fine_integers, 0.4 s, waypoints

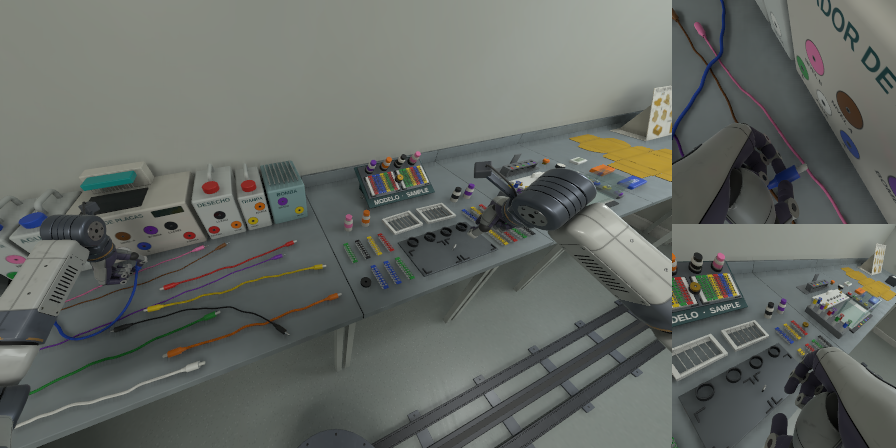R 529 -340 195, 19 22 -96, 74 -67 0, 13, tips 18 27 107, 18 67 107, 6 44 74, -10 40 66, -22 39 60. L 530 572 34, 40 -36 -84, 31 -81 50, 1, tips 19 -36 105, 19 -59 107, 7 -45 62, -10 -43 56, -22 -42 51. Base. Head 0 43. Camera 132 0 581, 73 0 -68, 0 -100 0
52909,-34042,19549,-27368,-12172,-4065,1306,1777,2707,10660,1757,6672,10731,633,4353,7399,-978,4009,6630,-2156,3861,5955,52970,57161,3437,25753,5639,4550,50,1859,-3625,10528,1850,-5863,10733,656,-4487,6241,-1023,-4294,5615,-2191,-4204,5122,0,0,0,-2,7497

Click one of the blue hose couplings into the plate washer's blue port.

52943,-34041,19529,-27366,-12172,-4062,1304,1761,2740,10643,1755,6684,10736,628,4383,7422,-985,4060,6630,-2135,3861,5957,57196,58965,3606,25747,5258,4606,5,2170,-6328,8525,2541,-2963,8231,658,-4490,6233,-1058,-4249,5569,-2133,-4125,5143,-1,0,1,2,7496
